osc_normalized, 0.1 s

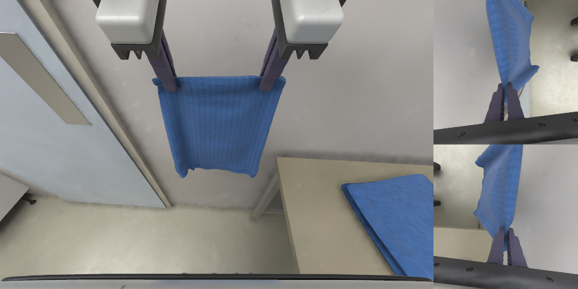R 455 -100 1201, 38 0 -93, 93 0 38, 8. L 455 95 1201, 37 0 -93, -93 0 -37, 7. Base. Head 0 50. Camera 147 0 1369, 64 0 -77, 0 -100 0

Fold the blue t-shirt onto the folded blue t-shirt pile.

[0.000, 0.000, 0.000, 0.000, 0.000, 0.000, 0.93, 0.000, 0.000, 0.000, 0.000, 0.000, 0.000, 0.92, 0.000, 0.000, -0.007, 0.000, 0.000]
